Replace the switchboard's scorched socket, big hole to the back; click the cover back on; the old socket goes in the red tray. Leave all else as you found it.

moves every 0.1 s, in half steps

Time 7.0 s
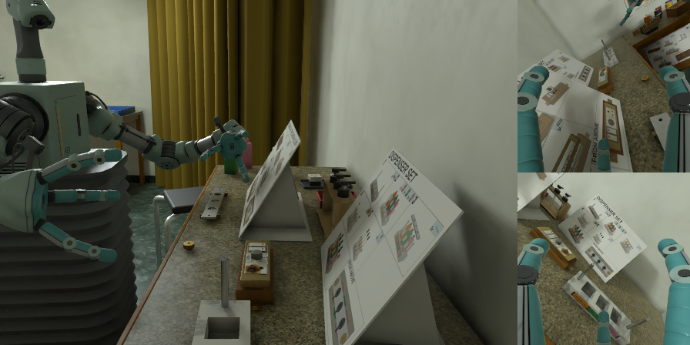C515 R446549389595512530532481407142t500418647i571541647m429541647e341589385 L482562530506514401400502494142t500582647i571459647m429459647e416578608

R499496501t500501500i499500500m501500500 L499498501t500499500i499501500m501501500
R502498507503500503500t500509500i492496500m508496500 L499496501504502496500t500491500i492505500m508505500
R509500514510500507500t500512500i490494500m510494500 L497494500511506488500t500488500i490506500m510506500
R519504524517498514500t500511500i491494500m509494500 L497492500519510480500t500489500i490506500m510506500
R530506532523498519500t500508499i491495499m509495499 L497492500525514474500t500492500i491505500m509505500
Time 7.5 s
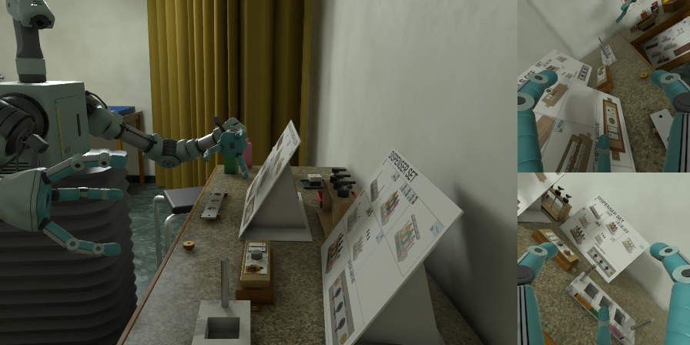C515 R447549390594514531533486406125t500430647i561535647m439535647e342588384 L482562530504519402400507497125t500571647i561465647m439465647e418576609

R536508540527498524500t500506500i491495500m509495500 L497492500529516470500t500494500i490505500m510505500
R539510543532498525500t500505500i491495500m509495500 L497490500532516467500t500495500i490505500m510505500
R540510545533498526500t500506500i496498500m504498500 L496490499533516465500t500495500i490505500m510505500
R542510546533498526500t500507500i496498500m504498500 L494490500533516465500t500493500i490506500m510506500
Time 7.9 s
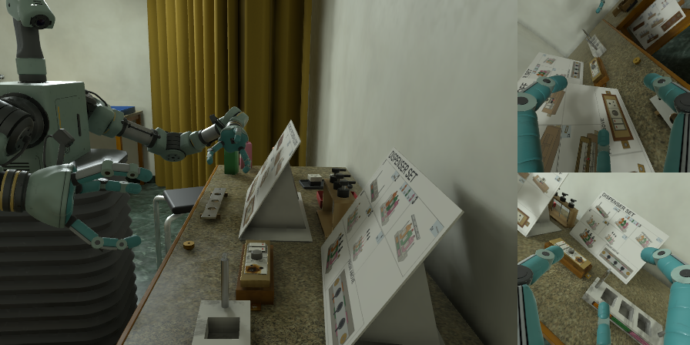C515 R454551397591521535535507406106t500437647i552530647m448530647e348585379 L482561529500535406403524509104t500563647i550471647m450471647e422570609

R542508546533498526500i500500499m500500499 L494490500532518467500t500492500i490506500m510506500
R542508546533498526500t500507501i484491499m516491499 L494490500532518467500t500492500i490506500m510506500
R540508545534498528500t500499500i498499500m502499500 L496490499532518467500t500492500i496503500m504503500
R542510543534498528500t500501500i498499500m502499500 L496490499533516465500t500492500i496503500m504503500
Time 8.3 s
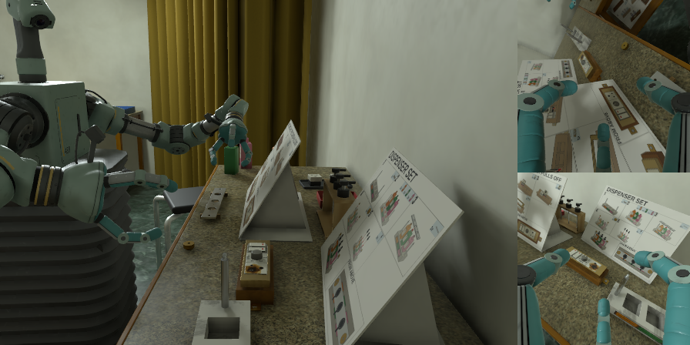C515 R461553404587528541533530410088t500444647i543525646m457525646e356582375 L482561529500551414411539524081t500554647i539477647m461477647e426563609

R542512543534498528500t500500499i506503500m494503500 L496490499533516465500t500491500i497502500m503502500
R543512545532500528500 L494490500533516465500t500495500i499500500m501500500
R542510546532500528500i502501500m498501500 L493490499532518467500t500489498i484509496m516509496
R542510546532502528500 L493490499532518467500t500496500i499501500m501501500
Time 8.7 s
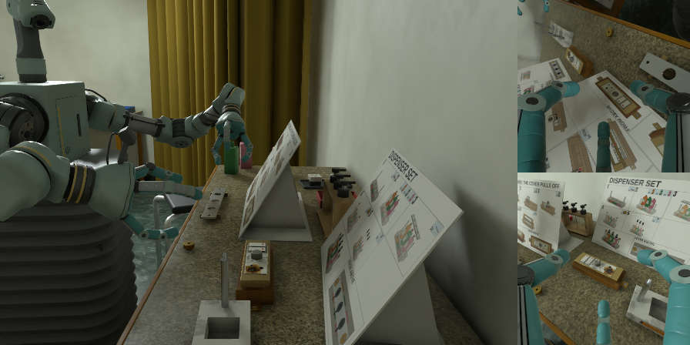C515 R468556412582533547527551418096t500444646i548528646m452528646e365579372 L481560529504566425423549540069t500545647i535479646m465479646e429557608

R540510545530504529500 L494492497533518468500t500488498i486508497m514508497e520472486
R540512545530508529500 L496492499532516467500t500501500i506496501m494496501
R542512543529510531500 L494492497532516467500
R539514543527512532500 L493492499532516467500t500505501
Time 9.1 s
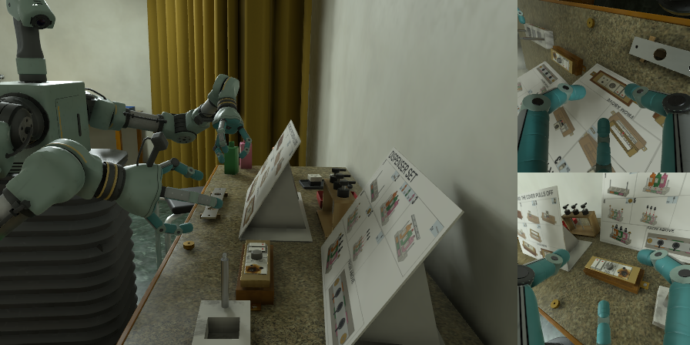C515 R476559419577538551514568428096t500444646i548528646m452528646e375576371 L481560529510578438437553556060t500540646i532481646m468481646e432552606

R539512543525512532500e566484500 L493490499533518465500
R536514540522516532500 L493492499533518465500
R536514538519518532500 L494490497532520467500
R535514536518520534500 L493492499532518467500
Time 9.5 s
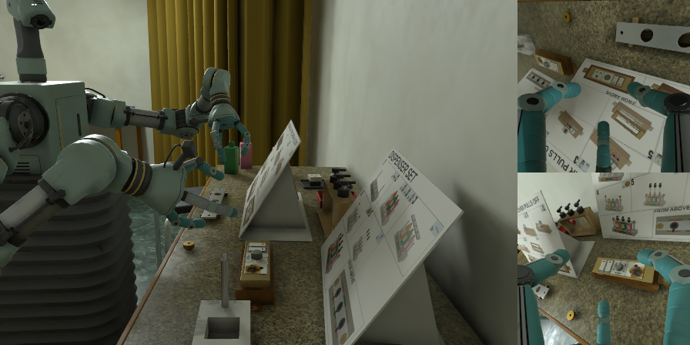C515 R482562425574545550495578438096t500444646i548528646m452528646e385573371 L481559529521585451454552572067t500542647i536479646m464479646e434548605

R533512535515522534500 L493490499532520467500
R530512532512524534500 L493492499532520467500
R526512528508526532500 L493490499533520468500e514486483
R525512526505526532500 L493492499532520470500
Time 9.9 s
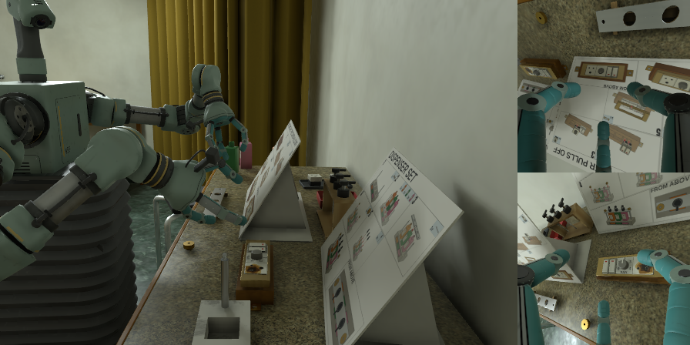C515 R488565430570555545472579446096t500444646i548528646m452528646e396569372 L480558529532588464472545585067t500542647i536479646m464479646e436544603

R522512524503526534500 L491490497532522470500
R522512524503526534500 L491490497531522468500
R519514521501528534500 L491490497532524470500
R517514520501528534500 L490490499531524471500
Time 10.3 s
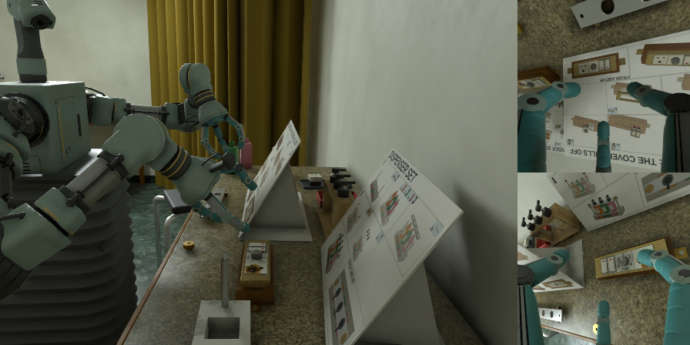C515 R492568433564568536449573454096t500444646i548528646m452528646e407565375 L480557528544587475490532594067t500542647i536479646m464479646e438541601

R517514517499526533500 L490488499531526471500
R516514515498526534500 L490488499532528473500
R516514515498526534500 L490488496531530474500
R513514513496526535500e561462529 L490486496531532477500
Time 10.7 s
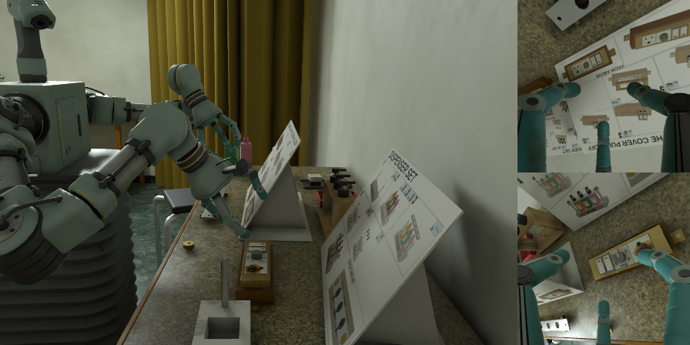C515 R494571436555579526430561463096t500444646i548528646m452528646e418561380 L479555528554582483509514599067t500542647i536479646m464479646e439539599

R512514511495526534500e556454526 L489484497529534481500e507502487
R510514510495526534500e553448523 L489482497529536487500e505500489
R509514508493526533500e549448525 L487480499528538491500e505498489
R507516507493526533500e547450526 L489478497528540494500
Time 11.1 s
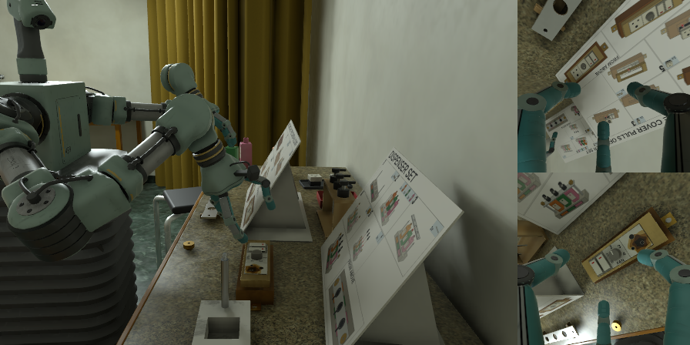C515 R496574437541589517415545473096t500444646i548528646m452528646e426553383 L478553527558580485529496596067t500542647i536479646m464479646e440538598

R507518504492526534500e546448528 L489478497528540494500
R506518503492526534500e546454533 L487478496528540494500
R506516503492526534500e543452533 L487476496527540492500
R506516503492526534500e543458539 L484474496527540492500
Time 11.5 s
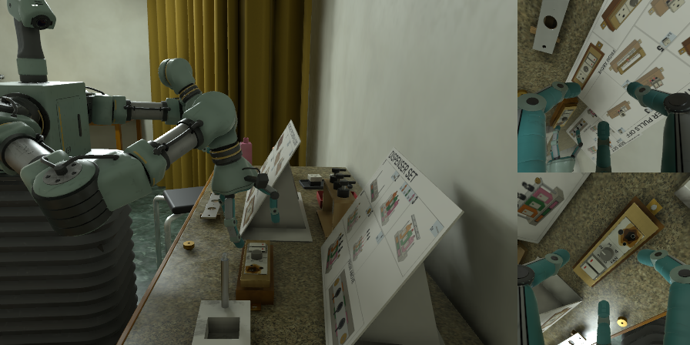C515 R497578437525597508405526485096t500444646i548528646m452528646e433545388 L476550527558580485549480585067t500542647i536479646m464479646e441536597

R506516503492524534500e542460540 L486476497527540492500
R504516504492524531500 L486476497527538492500
R503514503492520528500 L489478497525534494500e503480497
R503510503495518523500 L489480497520528494500e500474500
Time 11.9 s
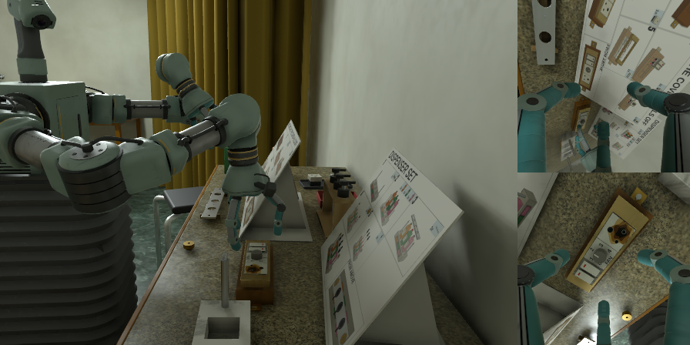C515 R498582437507600502400507498096t500444646i548528646m452528646e440539394 L474546526558580484565466568067t500542647i536479646m464479646e441533596

R501506501496512516500 L490486499514520497500
hold
hold
hold
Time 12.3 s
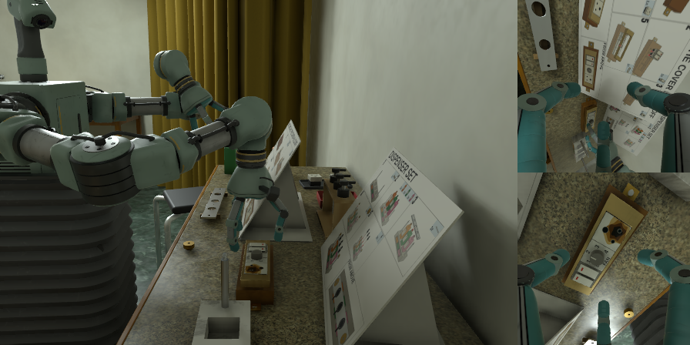C515 R498583437500600500400500503096t500444646i548528646m452528646e442538396 L473545526557580484570461560067t500542647i536479646m464479646e441530596

hold
R499496501500500500500
hold
L494494503
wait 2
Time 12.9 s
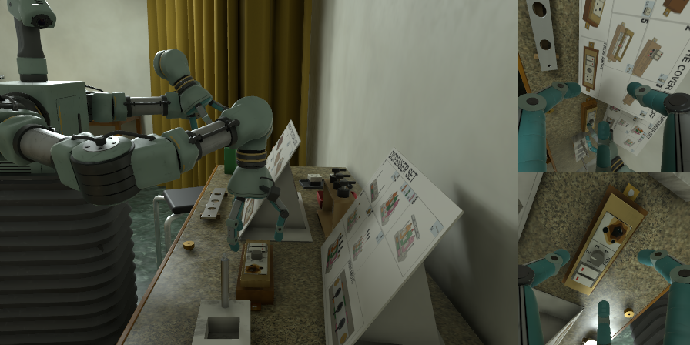C515 R498583437500600500400500503096t500444646i548528646m452528646e442538397 L473544526557580484570461560067t500542647i536479646m464479646e441529596

hold
L499498501
hold
hold
R497508500
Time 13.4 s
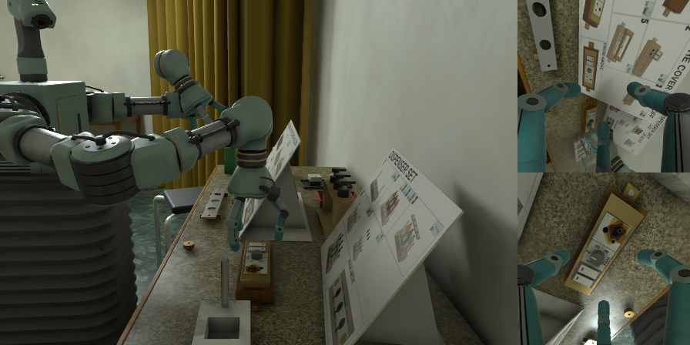C515 R498583437500600500400500503096t500444646i548528646m452528646e442538397 L473544526557580484570461560067t500542647i536479646m464479646e441529597

R499526499
R499542496
R500548497
R499548499
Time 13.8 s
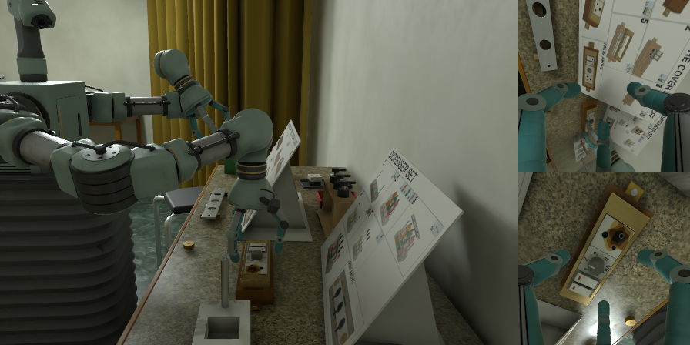C515 R498589436500600500400500503096t500444646i548528646m452528646e441541396 L473544526557580484570461560067t500542647i536479646m464479646e441529596

R499546501
R497536503
hold
hold
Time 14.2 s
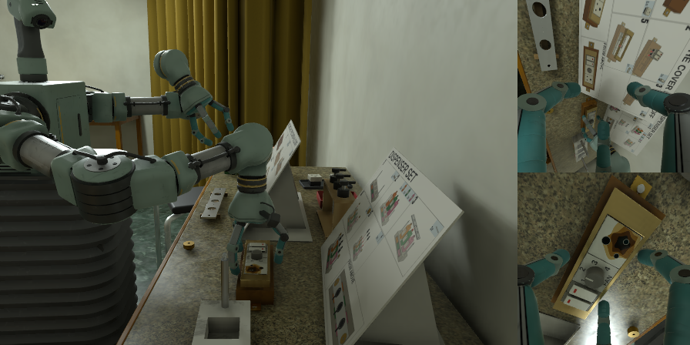C515 R499595436500600500400500503096t500444646i548528646m452528646e441545397 L473544526557580484570461560067t500542647i536479646m464479646e441529596

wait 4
R496494501
hold
hold
hold
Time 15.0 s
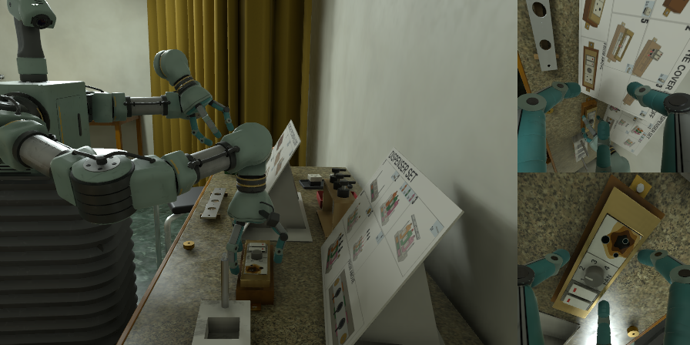C515 R498595436500600500400500503096t500444646i548528646m452528646e441545397 L473544526557580484570461560067t500542647i536479646m464479646e441529596

hold
Rt500520500i482490500m518490500
hold
Rt500517500i484490500m516490500
Rt500517498i489492499m511492499
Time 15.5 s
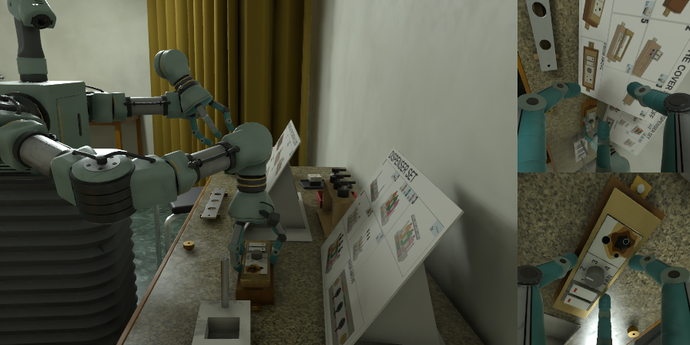C515 R498595436500600500400500503070t500455647i535522647m465522647e441545397 L473544526557580484570461560067t500542647i536479646m464479646e441529596

Rt500525496i486488498m514488498
Rt500531493i486487497
Rt500533491i488487497
Rt500535489i491487498m509488498
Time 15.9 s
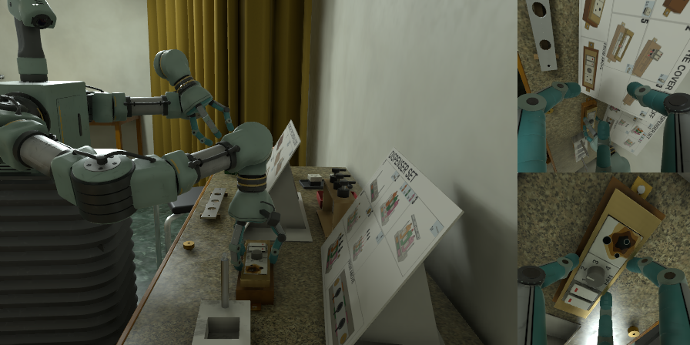C515 R499595436500600500400500503065t500457648i532523648m468523648e441545397 L473544526557580484570462560067t500542647i536479646m464479646e441529597

Ri492487498m508487498
hold
hold
R492494503
R492488503
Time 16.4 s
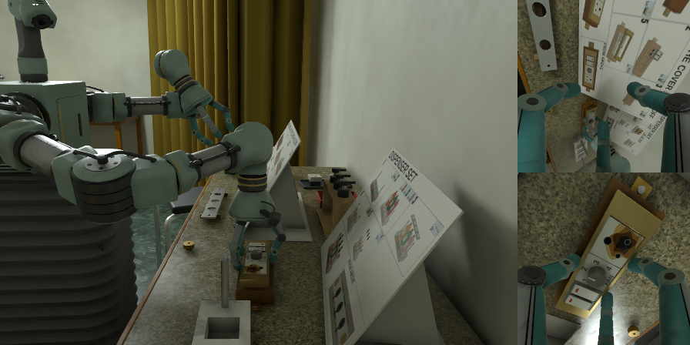C515 R499594436501600500400501503065t500458648i532524648m468524648e441545397 L473544526557580484570461560067t500542647i536479646m464479646e441529597

R493484502
R492482503
R493478502
R493474502
